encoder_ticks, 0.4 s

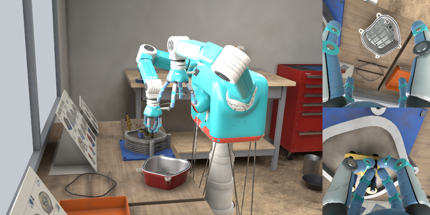R joints 106 30 -95 109 101 -66 43, 352 -19 927, 0 1 -100, 60 80 1, 11, tips 0 -12 122, 12 0 123, 0 12 123, -11 0 123. L joints 115 81 -76 128 -53 94 -132, 299 240 1140, -1 1 -100, -90 43 1, 126, tips 0 73 123, 73 0 123, 0 -73 123, -73 0 123. Torso joints 428. Base. Camera 600 1528 1469, -18 -95 -26, -98 17 3
3251,2386,964,3283,3193,1296,2532,11,0,-12,122,12,0,123,0,12,123,-11,0,123,3362,2968,1180,3510,1446,3112,544,126,0,73,123,73,0,123,0,-73,123,-73,0,123,428,0,0,2048

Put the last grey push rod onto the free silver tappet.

3253,2387,967,3283,3197,1293,2531,17,0,-15,123,16,0,122,0,16,123,-15,0,122,3362,2969,1180,3510,1446,3112,544,126,0,73,123,73,0,123,0,-73,123,-73,0,123,428,0,0,2048
